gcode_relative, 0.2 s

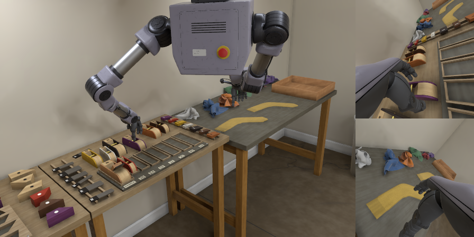R 627 -9 1017, -6 4 -100, 99 -11 -6, 96, tips 15 -12 123, 26 105 124, 5 106 125, -16 106 122, -40 102 103. L 235 489 942, 3 -1 -100, -100 -4 -3, 62, tips 15 -8 125, 24 -86 125, 5 -85 126, -11 -40 66, -27 -38 59. Base. Camera -1220 -233 1698, 88 29 -39, 28 -96 -6

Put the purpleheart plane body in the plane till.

T2 G91 G1 X9.9 Y10.3 Z-0.9 A0.2 B0.7 C-8.2 S62.6
